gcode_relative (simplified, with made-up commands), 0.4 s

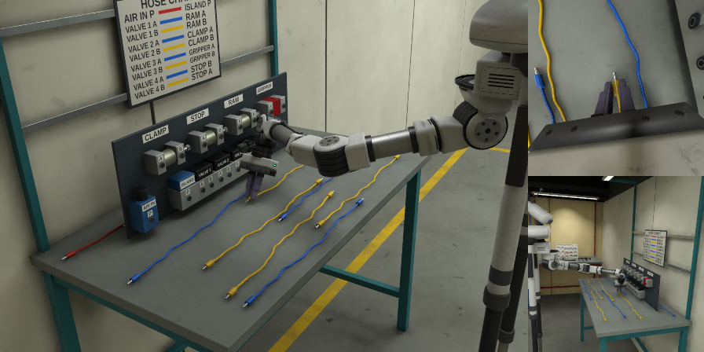R 864 108 23, 2 50 -87, 100 -2 1, 12. Base. Camera -53 1337 769, 53 -75 -41, -83 -56 -4

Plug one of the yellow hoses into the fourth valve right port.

G91 G1 X-0.3 Y-0.6 Z-1.4 A0.1 B0.1 C0.0 S27.0
